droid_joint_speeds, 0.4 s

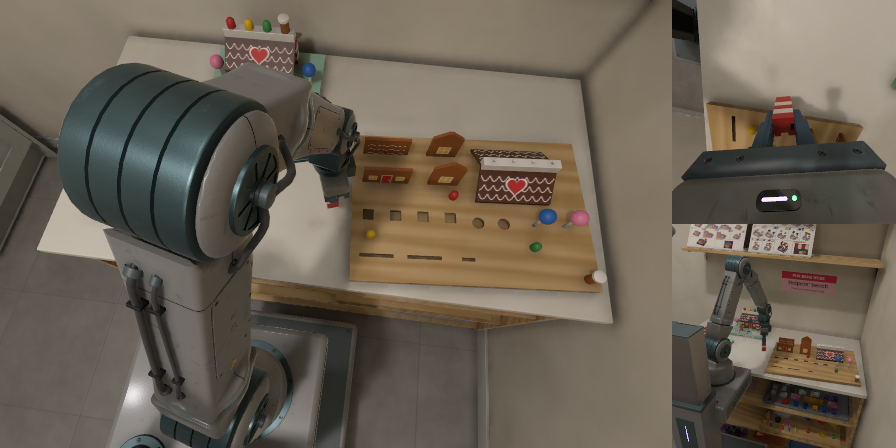R joints 14 23 1 123 -1 34 -122, 460 -97 119, 0 -1 -100, 94 34 0, 26. Torso joints 524. Base. Camera 144 -149 797, 34 5 -94, 13 -99 0

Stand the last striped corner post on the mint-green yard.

[-0.34, -0.02, 0.26, 0.06, -0.15, -0.03, 0.03, 1.00, 0.000, 0.000, 0.000, 0.000]
